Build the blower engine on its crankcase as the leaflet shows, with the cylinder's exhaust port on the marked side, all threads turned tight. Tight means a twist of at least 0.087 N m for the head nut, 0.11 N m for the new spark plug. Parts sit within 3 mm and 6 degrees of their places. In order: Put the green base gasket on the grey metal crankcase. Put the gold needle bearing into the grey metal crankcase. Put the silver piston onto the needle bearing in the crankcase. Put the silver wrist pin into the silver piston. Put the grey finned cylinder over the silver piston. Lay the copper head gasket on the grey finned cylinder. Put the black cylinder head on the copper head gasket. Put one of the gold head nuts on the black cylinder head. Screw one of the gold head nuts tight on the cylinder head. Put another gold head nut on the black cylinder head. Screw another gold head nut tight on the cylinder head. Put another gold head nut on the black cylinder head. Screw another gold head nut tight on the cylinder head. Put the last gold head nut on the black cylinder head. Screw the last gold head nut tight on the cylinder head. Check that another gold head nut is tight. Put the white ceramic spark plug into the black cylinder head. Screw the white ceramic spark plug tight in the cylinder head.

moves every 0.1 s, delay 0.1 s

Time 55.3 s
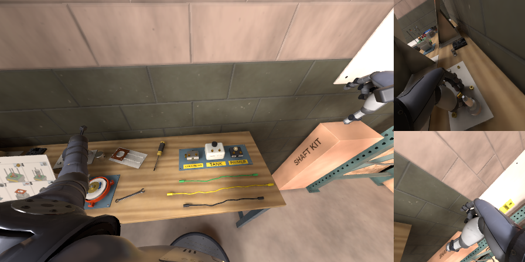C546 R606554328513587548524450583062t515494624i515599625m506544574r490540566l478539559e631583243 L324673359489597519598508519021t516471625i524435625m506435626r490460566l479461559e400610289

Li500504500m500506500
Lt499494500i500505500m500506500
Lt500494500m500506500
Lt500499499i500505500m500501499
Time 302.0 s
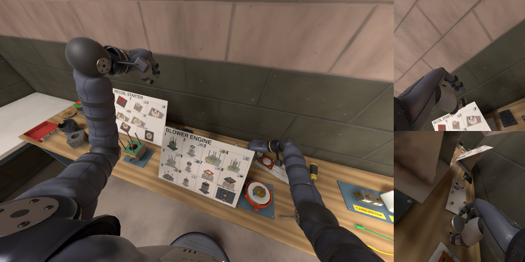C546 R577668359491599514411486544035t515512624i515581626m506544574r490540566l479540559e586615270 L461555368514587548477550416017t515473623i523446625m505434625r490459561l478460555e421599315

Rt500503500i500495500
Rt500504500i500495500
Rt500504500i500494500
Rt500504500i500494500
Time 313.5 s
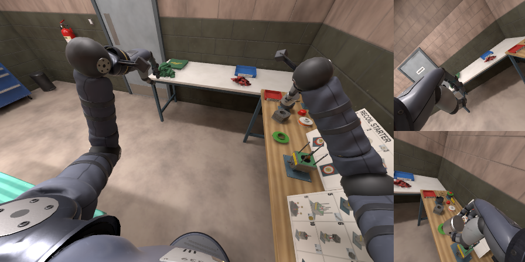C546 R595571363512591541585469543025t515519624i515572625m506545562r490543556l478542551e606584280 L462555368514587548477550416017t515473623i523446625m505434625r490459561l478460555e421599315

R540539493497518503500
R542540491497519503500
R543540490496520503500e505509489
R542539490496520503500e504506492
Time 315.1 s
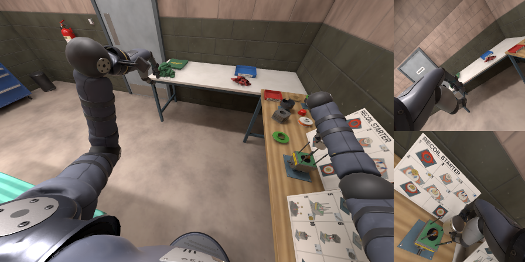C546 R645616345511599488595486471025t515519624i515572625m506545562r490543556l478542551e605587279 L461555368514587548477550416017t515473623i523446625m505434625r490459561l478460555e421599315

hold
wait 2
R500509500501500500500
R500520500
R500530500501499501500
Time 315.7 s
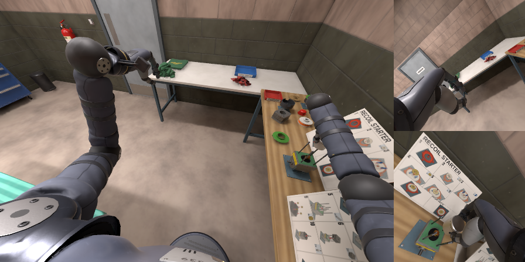C546 R645619345511599488595486471025t515519624i515572625m506545562r490543556l478542551e605588279 L461555368514587548477550416017t515473623i523446625m505434625r490459561l478460555e421599315

R500535500
R500533500501499501500t501522495
R500526500501499501500e499507496
R500519499
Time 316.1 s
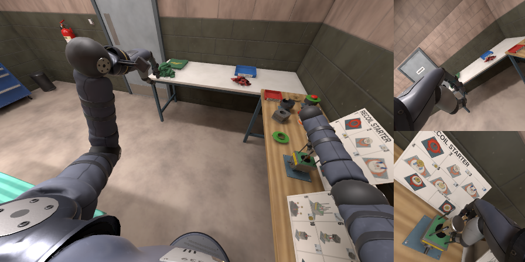C546 R645633345510599490595488472025t515519624i515572625m506545562r490543556l478542551e603593277 L461555368514587548477550416017t515473623i523446625m505434625r490459561l478460555e421599315

R500514499
R499512500
R500511500
R500511500
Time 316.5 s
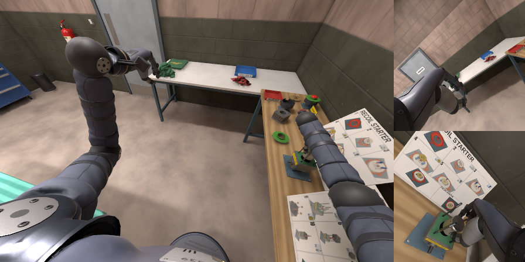C546 R645640345510599490595488473025t515519624i515572625m506545562r490543556l478542551e602595277 L461555368514587548477550416017t515473623i523446625m505434625r490459561l478460555e421599315

R500510500
R499510500
R499509500
R499505500
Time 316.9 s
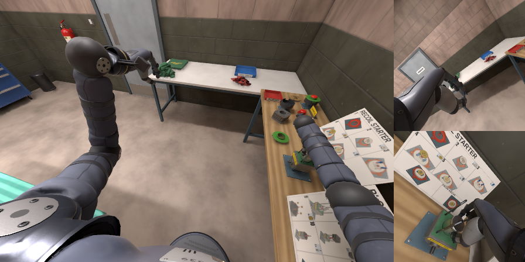C546 R645644345510599490595488473025t515519624i515572625m506545562r490543556l478542551e601596277 L461555368514587548477550416017t515473623i523446625m505434625r490459561l478460555e421599315

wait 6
R499500500t500511498i501488498
Rt500501500i500499500
Rt500498500i500501500
Rt500497500i500502500
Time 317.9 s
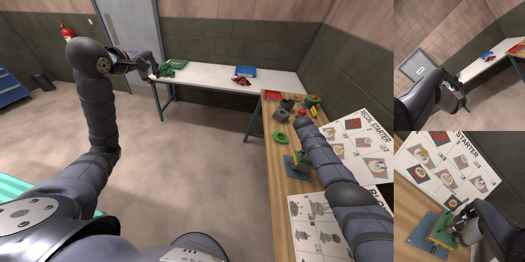C546 R645645345510599490595488473027t515518624i515574626m506545562r490543556l478542551e600596277 L461555368514587548477550416017t515473623i523446625m505434625r490459561l478460555e421599315

Rt500496500i500503500
Rt500497500
Rt500499500
Rm500499503r500499502l500499501
Rm500498507r500496504l501497503
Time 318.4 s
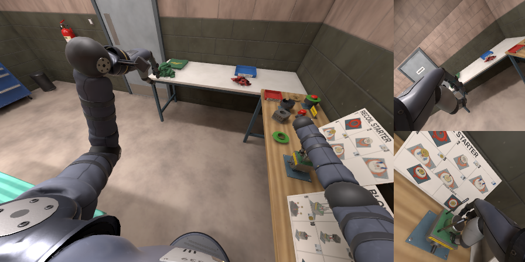C546 R645645345510599490595488473032t514514624i515577626m506545562r490543556l478542551e601596277 L461555368514587548477550416017t515473623i523446625m505434625r490459561l478460555e421599315

Rt500501500m500498507r500499505l501498505
Rm500499507r500499503
Rm500501505r500500506l500500502
Rm500501504l500500502
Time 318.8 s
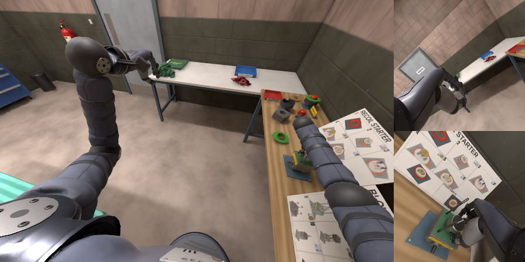C546 R645645345510599490595488473030t515515624i515577626m506543570r490541560l479539555e601596277 L461555368514587548477550416017t515473623i523446625m505434625r490459561l478460555e421599315

R500494500r500499505
R500485500r500500502
R500477500m500500501l501500502
R500474499
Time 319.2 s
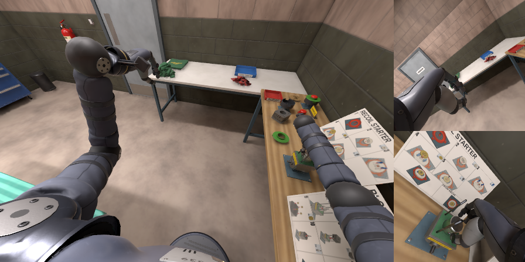C546 R645642345510599490595488473030t515515624i515578626m506543574r490540566l478539557e601595277 L461555368514587548477550416017t515473623i523446625m505434625r490459561l478460555e421599315

R500469499
R500462500l500500501
R500459502501497500500
R499462503502493500500
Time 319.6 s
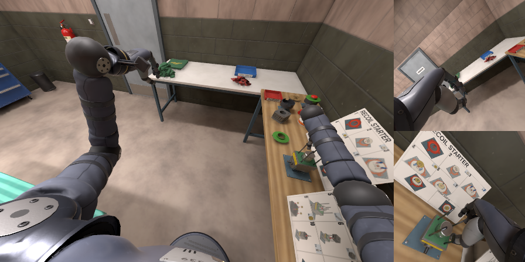C546 R645628345510599490595488473030t515515624i515578626m506543574r490540566l479539559e604592277 L461555368514587548477550416017t515473623i523446625m505434625r490459561l478460555e421599315

R498465506504488499500e514492492
R498469510506481499500
R498472512506477499500
R497473512506476498500
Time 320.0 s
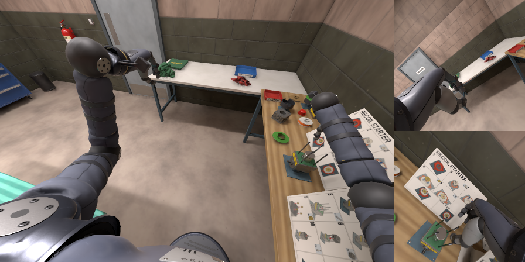C546 R644612348512599498599488490030t515515624i515578626m506543574r490540566l479539559e610589273 L461555368514587548477550416017t515473623i523446625m505434625r490459561l478460555e421599315

R497473513505475497500
R497472513505475496500
R497471513505476496500
R497472513504476496500
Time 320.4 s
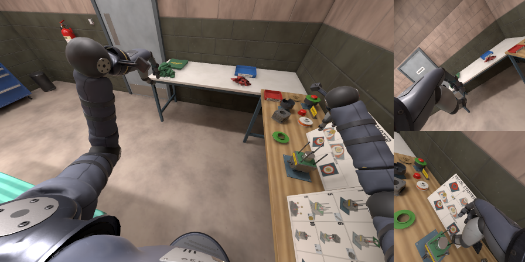C546 R643600354515598511595483526030t515515624i515578626m506543574r490540566l479539559e616588267 L461555368514587548477550416017t515473623i523446625m505434625r490459561l478460555e421599315

R497472514503475495500
R497471514503475494500
R497473513503477494500e510489492
R498476511503480495500
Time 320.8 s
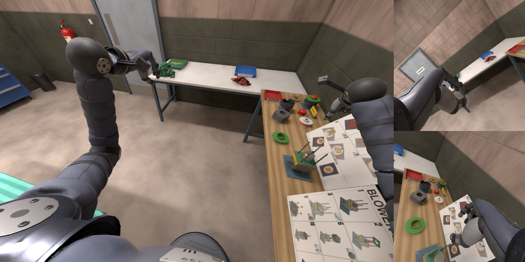C546 R642588361516596521577474559030t515515624i515578626m506543574r490540566l479539559e620584264 L461555368514587548477550416017t515473623i523446625m505434625r490459561l478460555e421599315

R498481509503483496500
R499486506502488496500
R500491504501493497500
hold
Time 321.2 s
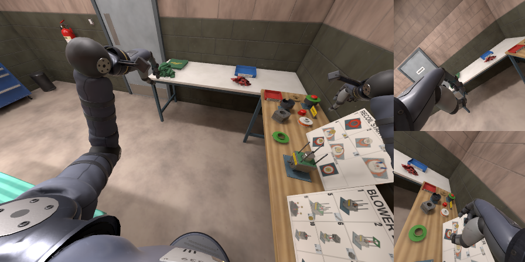C546 R641579365517594529557467575030t515515624i515578626m506543574r490540566l479539559e623581262 L461555368514587548477550416017t515473623i523446625m505434625r490459561l478460555e421599315

hold
hold
hold
B499500500
B490500500
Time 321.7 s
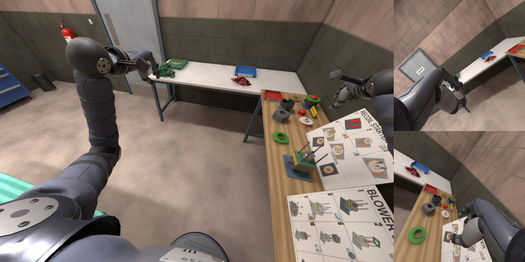C546 R641578366517594530555466576030t515515624i515578626m506543574r490540566l479539559e623580262 L461555368514587548477550416017t515473623i523446625m505434625r490459561l478460555e421599315

B475500500
R498497496 B462500500
B456500500
B458500501
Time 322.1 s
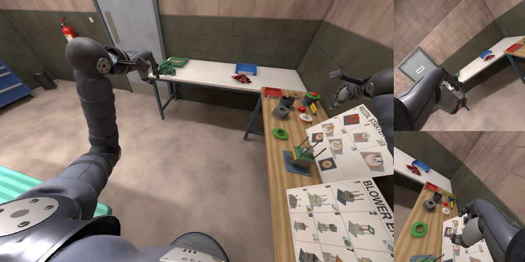C547 R640579365517594529555467576030t515515624i515578626m506543574r490540566l479539559e623580262 L461556367514587547477549416017t515473623i523446625m505434625r490459561l478460555e421599314

B469500501
B486500500
B498500493
B502500480
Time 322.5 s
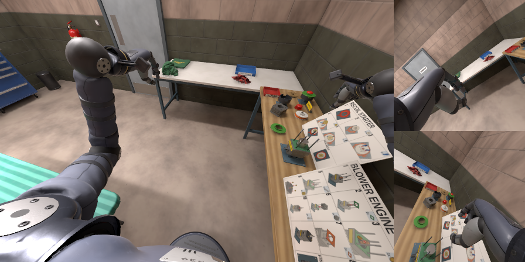C546 R641577366517594531555465576030t515515624i515578626m506543574r490540566l479539559e624580265 L462554368514586549477551417017t515473623i523446625m505434625r490459561l478460555e422599317

R503503503 L503502504 B501500465
R502496492 B500500452
R502495489 B499500441
L502497496 B499500434
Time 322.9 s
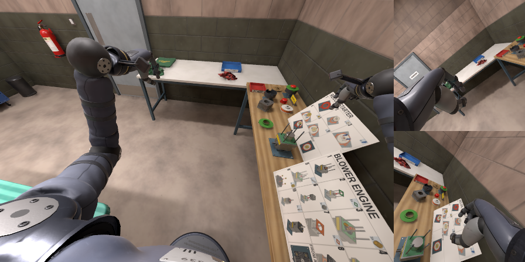C546 R641578365517594529555466576030t515515624i515578626m506543574r490540566l479539559e622580265 L462555368514587548477550416017t515473623i523446625m505434625r490459561l478460555e419599313

R501502502 B500500430
B501500429
B500500432
B500500438
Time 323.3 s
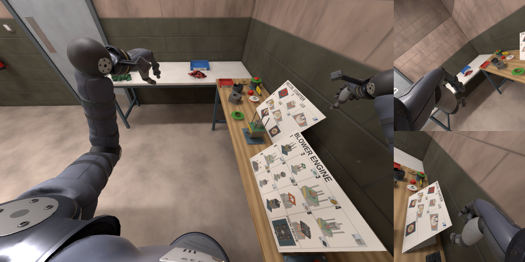C546 R641578365517594529555466576030t515515624i515578626m506543574r490540566l479539559e622580264 L462555368514587547477549416017t515473623i523446625m505434625r490459561l478460555e419599312

B500500447
B500500458
R498500502500500500500 L498501501 B500500471
R497500503 L497501502 B500500486
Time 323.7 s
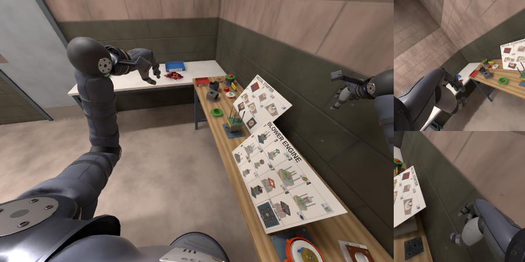C546 R641578365517594530555466576030t515515624i515578626m506543574r490540566l479539559e622580264 L462555368513587548477550416017t515473623i523446625m505434625r490459561l478460555e419599315

R496500503 L496501501
hold
hold
hold
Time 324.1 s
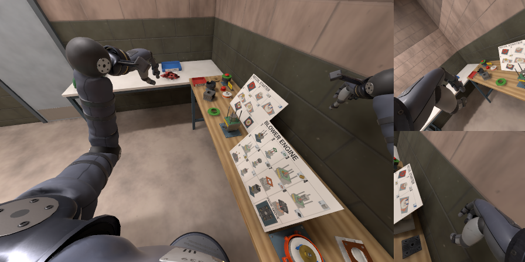C546 R641578366517594530555466576030t515515624i515578626m506543574r490540566l479539559e623580262 L461555368514587548477550416017t515473623i523446625m505434625r490459561l478460555e421599315

hold
hold
hold
hold
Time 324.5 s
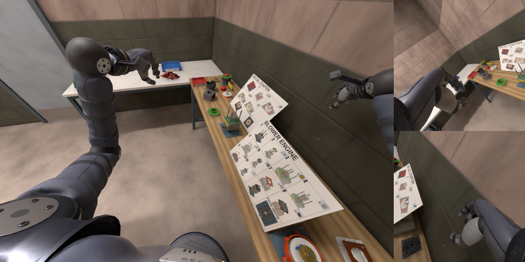C546 R641578366517594530556466576030t515515624i515578626m506543574r490540566l479539559e623580262 L461555368514587548477550416017t515473623i523446625m505434625r490459561l478460555e421599315

hold
R500508492499496501500t500502500i500497500
R500518483499492503500t500510500i500489500
R500527473498489505500t500512500i500487500
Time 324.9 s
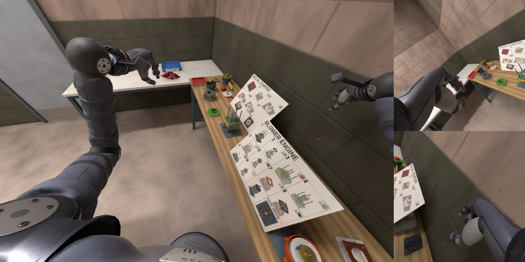C546 R641581363514594529553468579029t515516624i515576626m506543574r490540566l479539559e624581260 L462555368514587548477550416017t515473623i523446625m505434625r490459561l478460555e421599315

R499534466498485505500t500511500i500493499
R499540463498483506500t501500500i501496499
R499544462498482507500t501506499i502490498m500500498r500500499l500500499
R499546463498483507500t500499500i500499500m499500500r499500500l500500501
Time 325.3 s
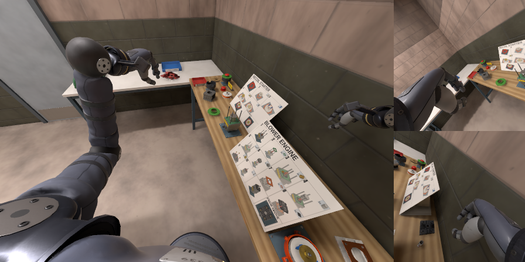C546 R639596349500596528536474590014t515526624i515566625m506543574r490540566l479539559e630587242 L461555368514587548477550416017t515473623i523446625m505434625r490459561l478460555e421599315

R499548465499484507500t500508498i500494498m500500499r500500499l500500499
R499550468500484507500t500500501i499504501m500500501r500500501l500500501
R500552470500485506500t500504499i500497499r501500500l501500500
R499553473501485506500t501510498i502490498m500500497r500500498l501501498
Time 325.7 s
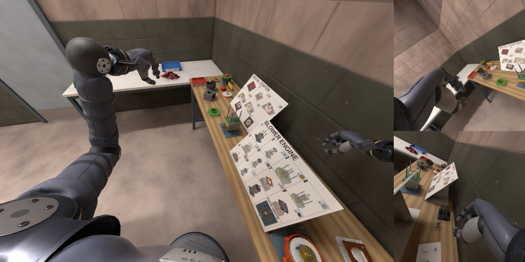C546 R639618334484595525515477596008t515530624i516562624m506543574r490540566l478539559e632588222 L461555368514587548477550416017t515473623i523446625m505434625r490459561l478460555e421599315

R499554477501484506500t500499501i500502501m500500501r499500500l501500500
R499556482502482505500m500500501r500500501l500500501
R499557487502481505500
R498554491502482504500t500497500
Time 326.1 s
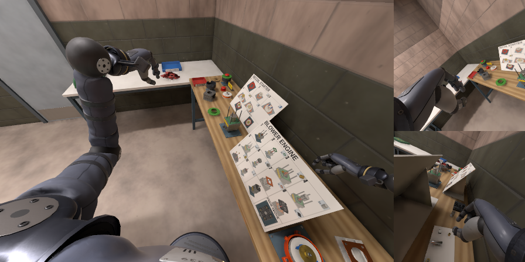C546 R638642324471593522493475597007t515531624i516562625m506543574r490540566l479539559e628597217 L461555368514587548477550416017t515473623i523446625m505434625r490459561l478460555e421599315

R498547494503483503500i499501500
R499536496502487503500
R499524497501491502500
R500512498
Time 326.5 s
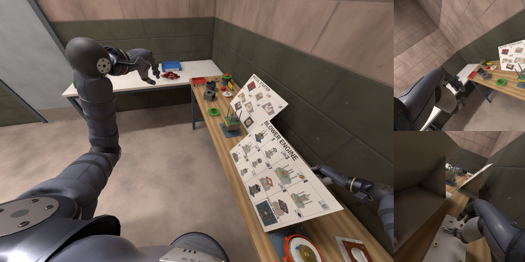C546 R637661321461590517474471592010t515529624i515564625m506543574r490540566l479539560e621606229 L461555368514587548477550416017t515473623i523446625m505434625r490459561l478460555e421599315

R500504499
hold
hold
hold
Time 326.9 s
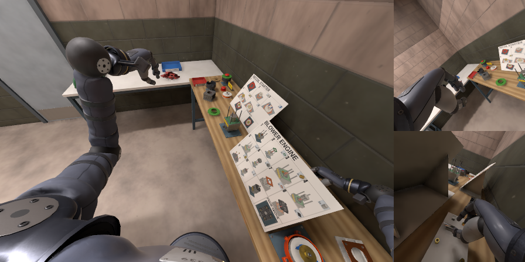C546 R637663321460590517472471591010t515529624i515564625m506543574r490540566l479539560e620607233 L461555368514587548477550416017t515473623i523446625m505434625r490459561l478460555e421599315

hold
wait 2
R491502501
R481505504500500499500
R476507505
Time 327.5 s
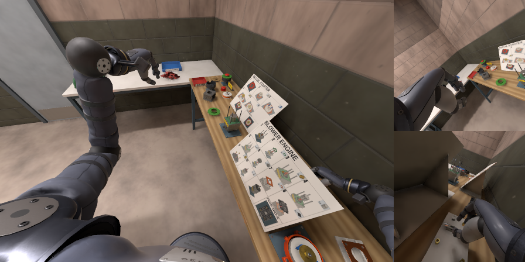C546 R636663321461590517472471591010t515529624i515564625m506543574r490540566l479539560e619607232 L461555368514587548477550416017t515473623i523446625m505434625r490459561l478460555e421599315

R475507506500500499500
R479508505500501499500
R485509503499501499500
R492510502
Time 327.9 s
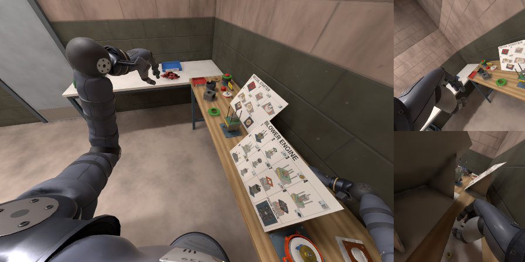C546 R626667324462591516472472592010t515529624i515564625m506543574r490540566l479539560e617611228 L461555368514587548477550416017t515473623i523446625m505434625r490459561l478460555e421599315

R497510501
R501507501
R504503501
R505501501
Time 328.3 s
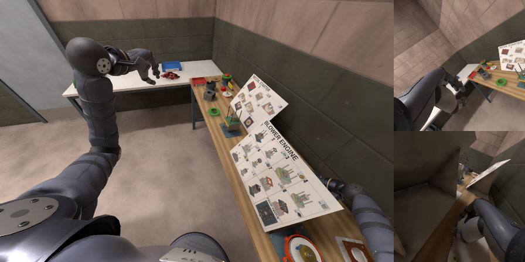C546 R624671324463591516472472592010t515529624i515564625m506543574r490540566l479539560e615613229 L461555368514587548477550416017t515473623i523446625m505434625r490459561l478460555e421599315

R505500501
R506500501
R505499502
R502495501
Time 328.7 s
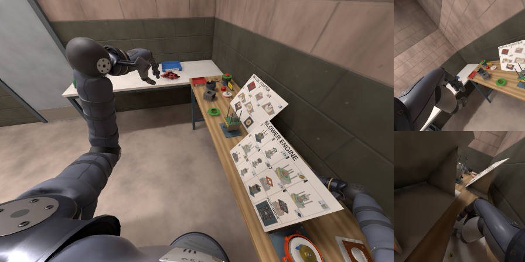C546 R626671325463591516472472592010t515529624i515564625m506543574r490540566l479539560e615612232 L461555368514587548477550416017t515473623i523446625m505434625r490459561l478460555e421599315

R500491500
R505490499499500499500e508492497
R511491498496500498500e509489502
R517493498494500497500e508489508
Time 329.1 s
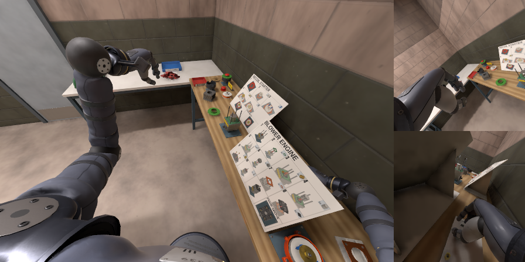C546 R627668325463592515472473592010t515529624i515564625m506543574r490540566l479539560e617610231 L461555368514587548477550416017t515473623i523446625m505434625r490459561l478460555e421599315

R521496498492500497500e508488512
R522496499493500497500
R518496499494500497500
R510498499496500498500
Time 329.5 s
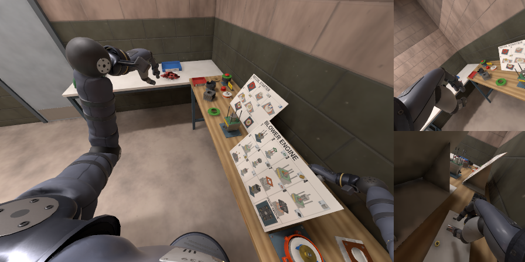C546 R636666324467594506471484594010t515529624i515564625m506543574r490540566l479539560e620605236 L461555368514587548477550416017t515473623i523446625m505434625r490459561l478460555e421599315

R504499499
hold
hold
hold
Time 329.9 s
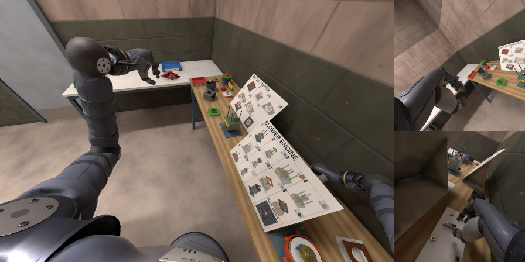C546 R639665324469595503470488595010t515529624i515564625m506543574r490540566l479539560e621603238 L461555368514587548477550416017t515473623i523446625m505434625r490459561l478460555e421599315

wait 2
R498508502
R497516504500501500500
R497517504
R499513502500500500500
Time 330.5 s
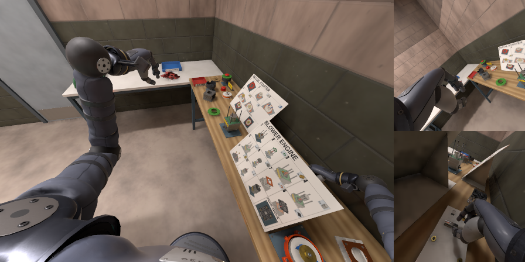C546 R638669325469595503471488595010t515529624i515564625m506543574r490540566l479539560e620605240 L461555368514587548477550416017t515473623i523446625m505434625r490459561l478460555e421599315

R500507501
hold
R500500499
hold
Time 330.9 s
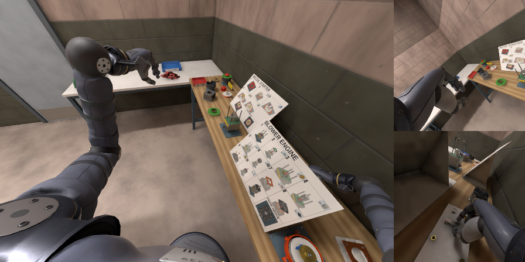C546 R638672325469595503471488595010t515529624i515564625m506543574r490540566l479539560e618605243 L461555368514587548477550416017t515473623i523446625m505434625r490459561l478460555e421599315

hold
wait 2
Rt500504500i501495500
hold
Rt500504500i501495500
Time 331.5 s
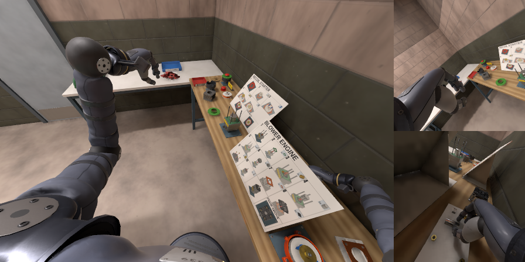C546 R638672325469595503471488595007t515531624i516562626m506543574r490540566l479539560e618605242 L461555368514587548477550416017t515473623i523446625m505434625r490459561l478460555e421599315

Rt499504500i500495500
Ri500495500
Rt499504500i500495500
Rt500501500i500498499
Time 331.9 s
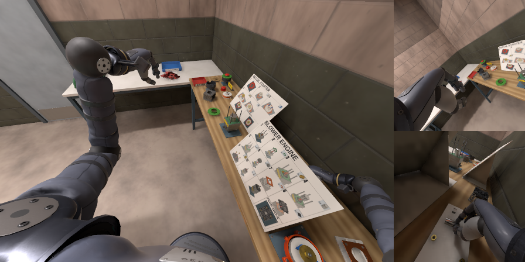C546 R638672325469595503471488595001t515534624i516557626m506543574r490540566l479539560e618605242 L461555368514587548477550416017t515473623i523446625m505434625r490459561l478460555e421599315

Rt501507498i501492497m500500499r500500498l500500499
Rt502513495i503486494m500500497r500500497l500500497
Rt502517494i503483493l501500497
Rm500500497r500500497
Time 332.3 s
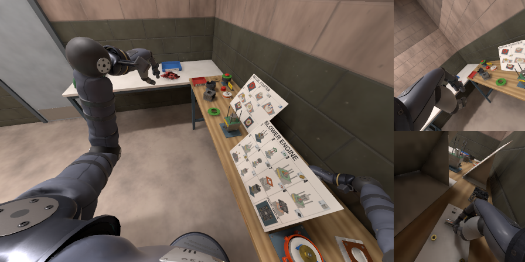C546 R638672325469595503471488595000t515536624i517555625m506544573r490540564l479539558e618605242 L461555368514587548477550416017t515473623i523446625m505434625r490459561l478460555e421599315

Rm500500497r500500497l501501497
Rm500500497
Rm500500497r500500497
Rm500500497r499500497l500500498
hold
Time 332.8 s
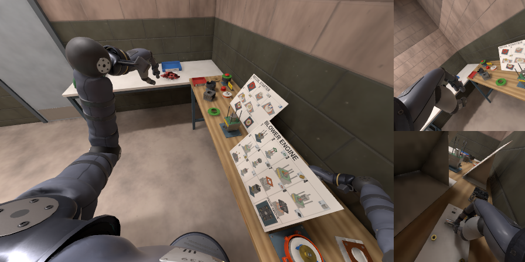C546 R638672325469595503471488595000t515536624i516555625m506544569r491540561l479540555e618605242 L461555368514587548477550416017t515473623i523446625m505434625r490459561l478460555e421599315

Rm500500497r500501497l500500498
hold
Rt503516494m500500497r500501498l500501498
R500494500
R500485500
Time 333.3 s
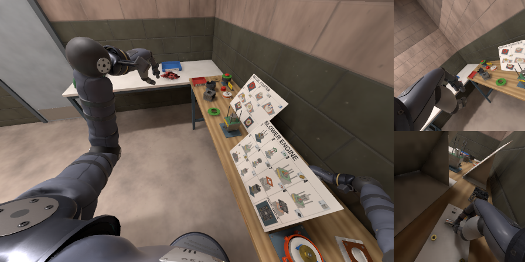C546 R638672325469595503471488595000t515536624i516555625m506544564r490541557l479541552e618605242 L461555368514587548477550416017t515473623i523446625m505434625r490459561l478460555e421599315

R501476500501503500500m500501499r500502499l500501499
R502468500502507499500
R504458501503511498500
R505449502504514498500e517482464
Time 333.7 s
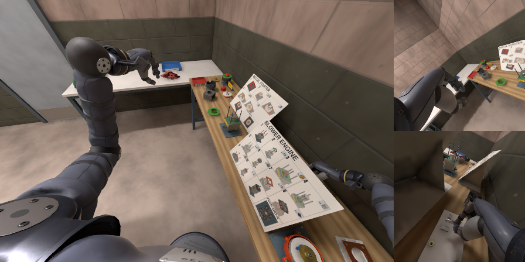C546 R639660325471595507478486597000t515536624i516555625m507545563r490543556l478542551e622604235 L461555368514587548477550416017t515473623i523446625m505434625r490459561l478460555e421599315

R504443503505517498500
R503441505505518498500
R501442510503518499500
R500444515499519499500
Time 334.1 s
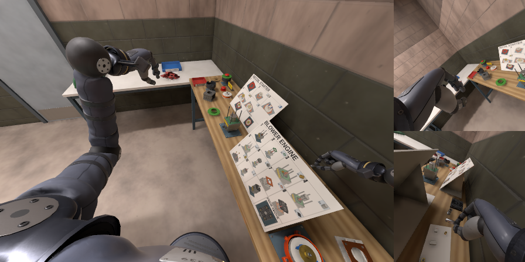C546 R641635328478595520502480598000t515536624i516555625m507545563r490543556l478542550e629594220 L461555368514587548477550416017t515473623i523446625m505434625r490459561l478460555e421599315

R498446522496520500500
R497448529494520501500
R496451533493521502500
R495453533493522501500
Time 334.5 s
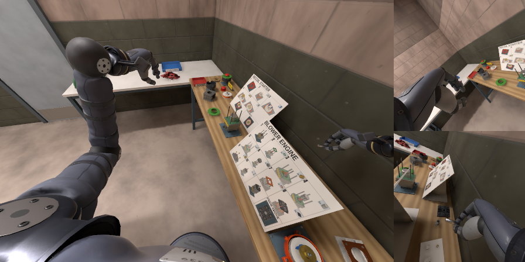C546 R640612338483597519531487594000t515537624i516555625m507545563r490543556l478542550e633586226 L461555368514587548477550416017t515473623i523446625m505434625r490459561l478460555e421599315

R495454531496522499500
R494456528501523497500
R494459524505523494500
R495461521508522492500
